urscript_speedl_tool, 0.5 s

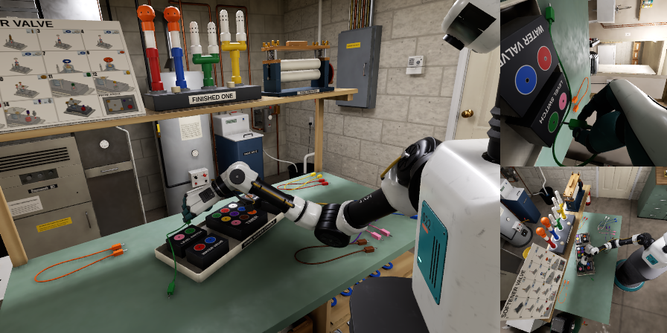R -222 441 808, -59 70 41, -62 -6 -78, 2, tips 15 35 124, 16 59 125, 7 45 63, -10 43 56, -22 41 51. Base. Camera 547, -2 32 95, 100 6 0

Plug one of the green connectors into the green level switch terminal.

speedl(in_tool([0.013, -0.003, 0.009, -0.02, -0.15, 0.01]), a=5)
rq_move(255)
set_thumb([0.002, 0.002, -0.001])
set_index([0.000, 0.000, 0.000])
set_middle([0.000, 0.000, 0.000])
set_ring([0.000, 0.000, 0.000])
set_little([0.000, 0.000, 0.000])
set_base([0.000, 0.000, 0.000])
